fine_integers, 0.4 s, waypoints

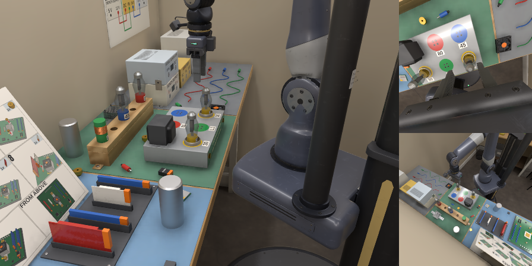R 408 35 188, 1 0 -100, 52 -85 0, 51. Base. Camera -297 705 517, 64 -60 -48, -69 -72 -2
40792,3506,18848,30246,8488,156,5054,0,0,0

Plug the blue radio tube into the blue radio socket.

49476,15085,19969,30942,5694,151,5554,7,7,0
